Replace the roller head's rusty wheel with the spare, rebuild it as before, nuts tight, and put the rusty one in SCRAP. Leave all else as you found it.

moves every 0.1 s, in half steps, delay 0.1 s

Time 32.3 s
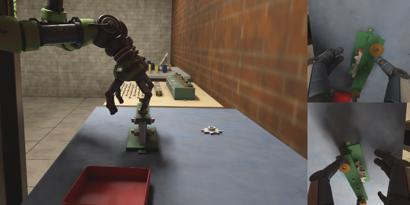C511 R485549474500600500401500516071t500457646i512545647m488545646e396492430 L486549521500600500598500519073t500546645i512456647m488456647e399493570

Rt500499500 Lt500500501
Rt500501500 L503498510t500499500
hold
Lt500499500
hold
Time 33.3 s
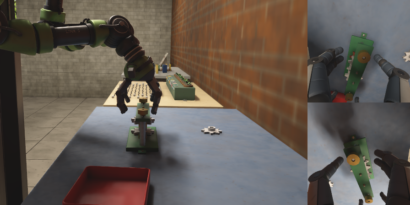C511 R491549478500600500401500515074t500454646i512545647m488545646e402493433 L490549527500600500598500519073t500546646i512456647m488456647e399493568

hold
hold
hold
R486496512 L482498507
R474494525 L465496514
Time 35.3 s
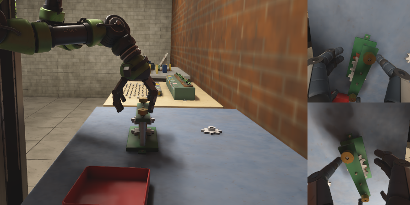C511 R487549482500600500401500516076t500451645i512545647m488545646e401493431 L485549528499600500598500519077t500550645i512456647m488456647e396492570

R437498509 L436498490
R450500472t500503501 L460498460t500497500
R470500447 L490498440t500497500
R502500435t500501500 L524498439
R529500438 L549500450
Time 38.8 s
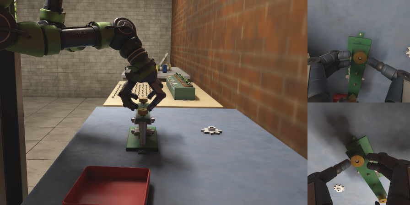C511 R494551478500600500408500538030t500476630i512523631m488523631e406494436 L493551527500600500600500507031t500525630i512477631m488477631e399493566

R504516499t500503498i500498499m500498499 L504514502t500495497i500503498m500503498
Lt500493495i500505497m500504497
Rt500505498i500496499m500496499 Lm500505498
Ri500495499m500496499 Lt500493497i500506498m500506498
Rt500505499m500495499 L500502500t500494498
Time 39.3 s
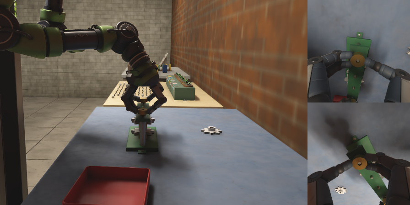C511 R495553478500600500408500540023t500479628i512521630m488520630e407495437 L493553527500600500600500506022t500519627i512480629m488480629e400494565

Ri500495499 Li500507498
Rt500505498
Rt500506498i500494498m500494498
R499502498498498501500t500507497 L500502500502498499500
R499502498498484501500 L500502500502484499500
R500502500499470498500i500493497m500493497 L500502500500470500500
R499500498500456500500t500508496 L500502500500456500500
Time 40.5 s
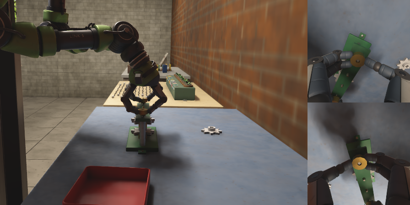C511 R495553478499600499400499506022t500480628i512520630m488519630e403494436 L493553527500600500592500539022t500519627i512480630m488480629e403494565

R499470498t500505498i500495498m500494497 L499472498
R497468500 L499468498
R497476500500500500500t500506498i500494498 L499476498
Rt500505498
R500494500
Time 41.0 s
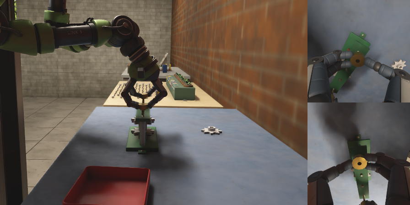C511 R494549478500600500400500499022t500480628i512520630m488519630e402494435 L494549527500600500589500546022t500519627i512480630m488480630e404495564

Ri500495498
L498498501
hold
R497498500 Lt500495499i500507496m500507497
hold
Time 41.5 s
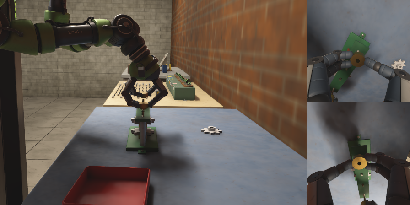C511 R495548478500600500400500500022t500480629i512520630m488519630e402494435 L494548527500600500589500546022t500519627i512480630m488480630e405495564

L497498500
R496498498 L496498501
hold
hold
hold
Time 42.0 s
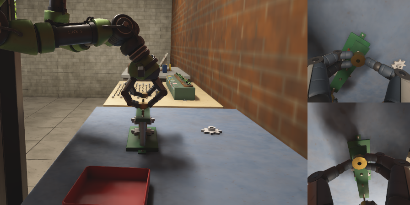C511 R495548477500600500400500500022t500480629i512520630m488519630e402494435 L493548527500600500589500546022t500520628i512480630m488481630e404495564

R483496502500502500500 L483496499
R463494503500506500500 L465492496500502500500
R426494506500514500500 L427492492
R392498509500520500500 L393498489500504500500
R372512507500524500500i500494497m500493496 L372514489500504500500
R372532507500526500500t500506498i500493497 L372532489500506500500
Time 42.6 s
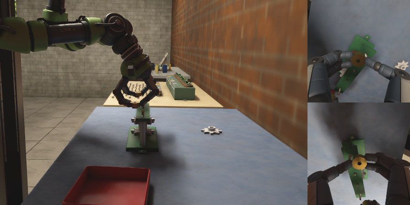C511 R486548478500600500400500505022t500480629i512520630m488519630e397492430 L485547526500600500589500545022t500520628i512480630m488481630e400493569

R395558504500526500500t500507497m500492495 L393558492
R423582503500524500500 L421580494500504500500
R452600502500524500500i500493497 L449598496500504500500
R467608502500522500500m500492496 L466606497498504501500
R480610501500522500500 L480608499498504501500
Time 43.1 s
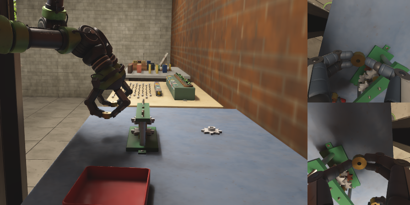C511 R466559479500600500402500521022t500480629i512519630m488519630e397488416 L466558524501600500591499542022t500520628i512480630m488481630e396489583

R486604499500520500500 L486604499498504501500
R492586499500516500500 L492586499500504500500
R494564500500512500500 L494564500
R497538500 L497538500
hold
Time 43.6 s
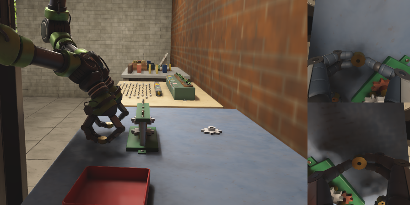C511 R464578479500600499406500534022t500480629i512519630m488519630e402490419 L463577524500600500592500540022t500520628i512480630m488481630e399490582

hold
R498502501
hold
hold
Rt500506498i500495498m500494497 Lt500495498i500505497m500504498
Rt500502499i500498499m500498499 Lt500498499i500502499m500502499
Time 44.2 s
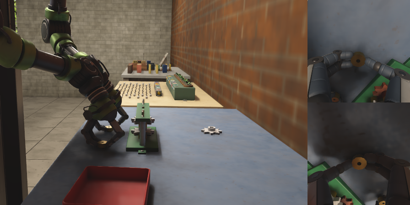C511 R464580480500600499406500535022t500480629i512519630m488519630e403491420 L463580524500600500592500539022t500520628i512480630m488481630e399491581

Rt500499500i500501500m500501500 Lt500501500i500499500m500499500
Rt500498500i500502500m500502500 Lt500502500i500498500m500498500
Rt500497500i500503500m500504500 Lt500504500i500497500m500497500
Rt500496500i500504500m500505500 Lt500504500i500496500m500496500
Rt500488502i500512502m500512502 Lt500507500i500493500m500493500
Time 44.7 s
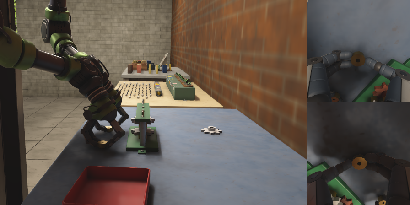C511 R464580480500600499406500535026t500478629i512521630m488520630e403491420 L463580524500600500592500539026t500522628i512479630m488479630e399491581

Rt500488504i500512504m500512504 Lt500506501
Lm500495501
hold
R500498500
R500488500 L500488500t500501500
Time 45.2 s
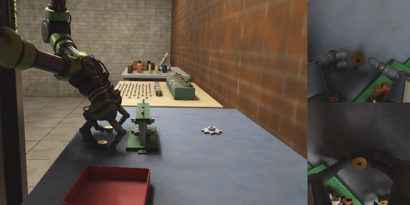C511 R464580480500600499406500535052t500465633i512534634m488534634e403491420 L463580524500600500592500539041t500530629i512471630m488471631e399491581

R500472500 L500474500
R501438502500494500500 L500442500500498500500
R503406503500486500500 L501412502500496500500
R508384506500482500500 L505392506500494500500
R515376511500478500500 L509384513500494500500
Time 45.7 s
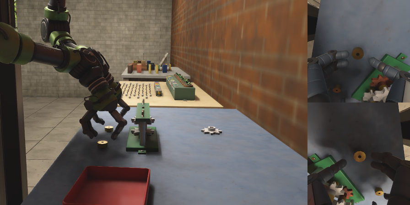C511 R464571480500600500405500531053t500465633i512534634m488534634e401490418 L463571524501600500591500541042t500530629i512471630m488471631e398490583

R524382519500478500500 L515388521500494500500
R535394528500478500500 L525398529500494500500
R551416541500480500500 L537416542500494500500i500499501
R568440552500480500500 L548434556500492500500
R589466566500478500500 L563458573500492500500
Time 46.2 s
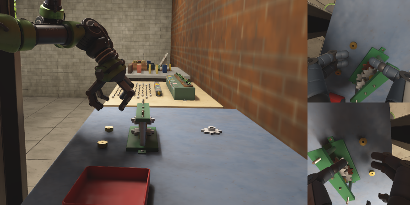C511 R470550485500600500402500518053t500465633i512534634m488534634e399490419 L467551529500600500590500544042t500530629i512471631m488471631e392488584

R602484578500476500500 L576478585500492500500
R605496579500478500500 L585490596502492499500
R595504571500480500500 L590496602502492499500
R573520554500482500500 L586498597502492499500
R548536538502486499500 L577500587
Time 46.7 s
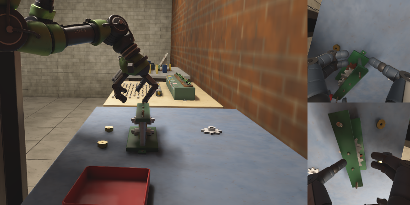C511 R489548499499600499400499503053t500464633i512534634m488534634e411495436 L482547546500600499587501549042t500530629i512470631m488471631e386489570

R525550520502490499500 L557500567502494499500
R511556509 L538500547
R501548502 L519500526
R499536498 L508500512
R497522500
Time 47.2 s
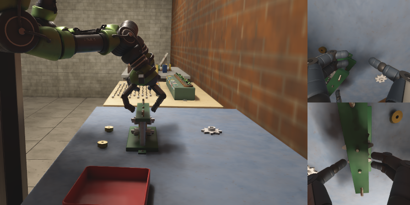C511 R494557502500600500400500498053t500464633i512534634m488534634e415496441 L492547557500600499586500552042t500530629i512470631m488471631e391492560

hold
hold
hold
R499498498
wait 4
L499498498
hold
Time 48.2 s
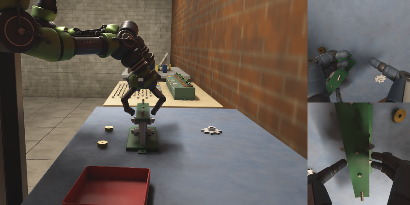C511 R493559502500600500400500498053t500464633i512534634m488534634e415496441 L492547557500600500586500552042t500530629i512470631m488471631e392492559

hold
Rt500505497i500495497m500495497
hold
Rt500504497i500496497 L499500498
Rt500503499i500497499m500497499
Rt500505499i500495499m500496499
Rt500504498i500497499m500497499
Rt500509496i500494498m500494498
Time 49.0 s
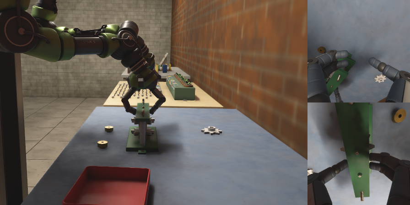C511 R494559502500600500400500498040t500471630i512528631m488528631e415496441 L493547557500600500586500552042t500530629i512470631m488471631e392492560

Rt500513493i500490496m500490496
R497494500t500513494
R497484500t500513494i500489496m500489496
R497468500
R497450500t500512495
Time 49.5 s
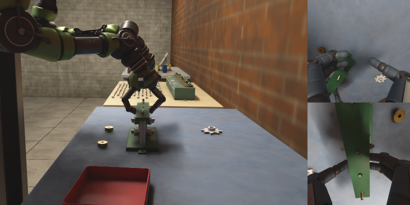C511 R494558502500600500400500498037t500473628i512527630m488527630e415496441 L493547557500600500586500552042t500530629i512470631m488471631e392492560

R490444501i500490496
R476448500m500490497
R456462498t500512496
R436478497t500511496i500491497m500491497
R412490496
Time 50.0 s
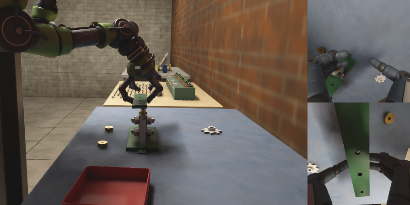C511 R490549502500600500400500498037t500472628i512527630m488527631e414496439 L493547557500600500586500552042t500530629i512470631m488471631e392492560

R387502497
R378522497
R388548496t500510496
R414574495i500492497
R439594497m500492497
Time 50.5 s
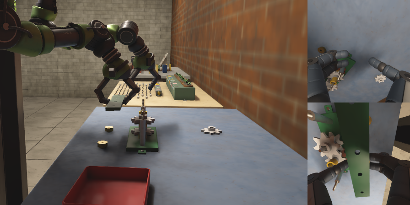C511 R470553502500600500400500498038t500472629i512527630m488527631e409494428 L492547557500600500586500552042t500530629i512470631m488471631e392492560

R462604499
R475608498
R486598499
R492578499
R496552498
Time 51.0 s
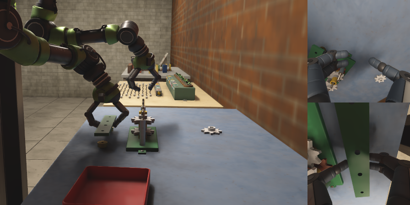C511 R463573501500600500400500498038t500472629i512527630m488527631e411493426 L493547557500600500586500552042t500530629i512470631m488471631e392492560

hold
hold
R499502498
hold
hold
hold
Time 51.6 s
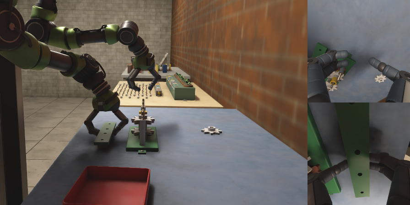C511 R463578501500600500400500498038t500472629i512527630m488527631e411494427 L492547557500600500586500552042t500530629i512470631m488471631e392492560

hold
R500500500
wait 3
Rt500507498i500494498m500493498
Rt500503499i500498499m500498499
Rt500499500i500501500m500501500
Rt500498499i500502500m500502500
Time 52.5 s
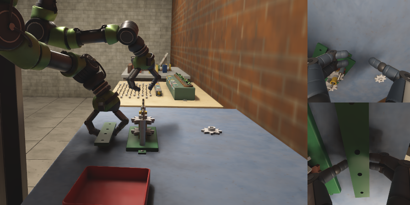C511 R463578501500600500400500498040t500471629i512528631m488528631e411494427 L492547557500600500586500552042t500530629i512470631m488471631e392492560

Rt500497500i500503500m500503500
Rt500497502i500504501m500504501
Rt500497502
Rm500503501
R500498500
R500488500i500501501
R500472500t500499500
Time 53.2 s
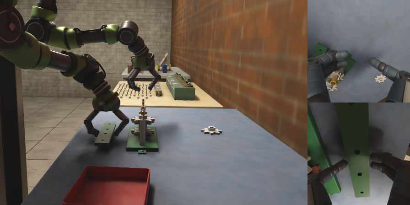C511 R463578501500600500400500498049t500467631i512532632m488533632e411494427 L492547557500600500586500552042t500530629i512470631m488471631e392492560

R502436499500502500500
R504404499500506500500
R511380498500508500500
R523376496499510498500
R540386492499510498500
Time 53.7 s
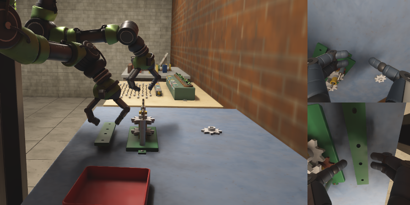C511 R464565501500600500400500500050t500466631i512533632m488533632e410493425 L492547557500600500586500552042t500530629i512470631m488471631e392492560

R560402487500510500500
R585432482500510500500
R608458478500510500500
R617482476499510498500
R617498476499508498500
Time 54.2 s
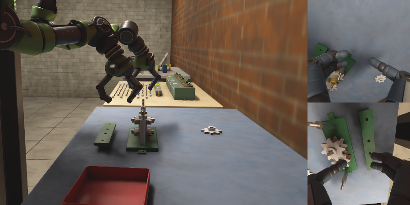C511 R476548499500600500400500506050t500466631i512533632m488533632e409494430 L492547557500600500586500552042t500530629i512470631m488471631e392492560

R594518480499508498500
R565536486
R535554491
R515566495
R504558499
